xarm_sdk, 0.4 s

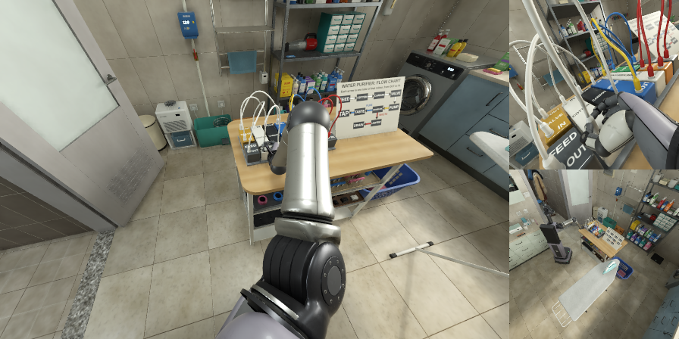R 427 -608 859, 93 -15 -33, -17 -98 -4, 3, tips 15 27 91, 16 48 92, 6 38 52, -8 36 47. Base. Head -55 48. Camera 95 -67 1385, 39 -55 -74, -82 -58 0
arm.set_servo_cartesian([427.2, -608.0, 859.3, -172.4, -70.7, -17.0])
arm.set_gripper_position(34)
arm.move_thumb(15.5, 27.1, 90.6)
arm.move_index(16.4, 48.0, 92.3)
arm.move_middle(5.7, 37.8, 52.3)
arm.move_ring(-8.3, 36.5, 46.9)
base.move(0.0, 0.0, 0.0)
head.move(-54.8, 47.9)

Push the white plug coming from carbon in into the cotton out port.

arm.set_servo_cartesian([425.7, -607.5, 856.9, -174.0, -64.7, -15.5])
arm.set_gripper_position(0)
arm.move_thumb(15.7, 34.1, 87.5)
arm.move_index(16.8, 39.8, 88.3)
arm.move_middle(5.7, 37.6, 51.7)
arm.move_ring(-8.2, 36.1, 47.2)
base.move(0.0, 0.1, 0.0)
head.move(-54.7, 47.9)
